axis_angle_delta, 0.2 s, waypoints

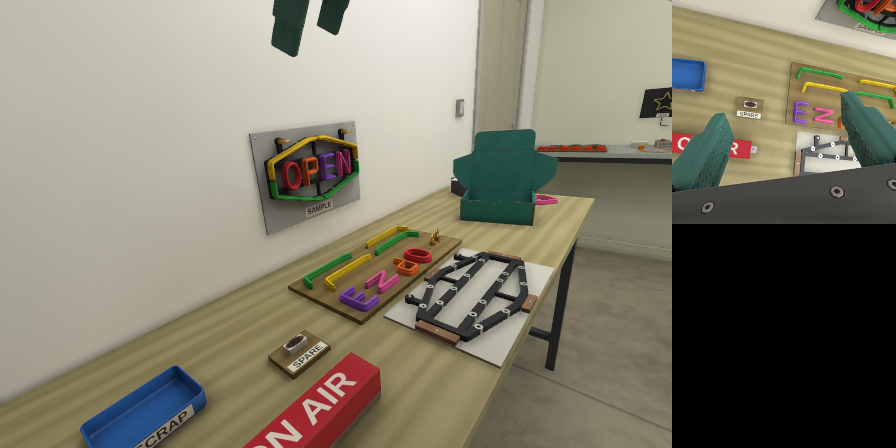R 761 100 492, 61 -17 -77, 16 -93 33, 94. Base. Camera 496 409 396, 60 -73 -33, -79 -61 -9

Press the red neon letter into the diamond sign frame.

position: 0.0 0.0 0.0
base: 3.0 -11.2 -2.6
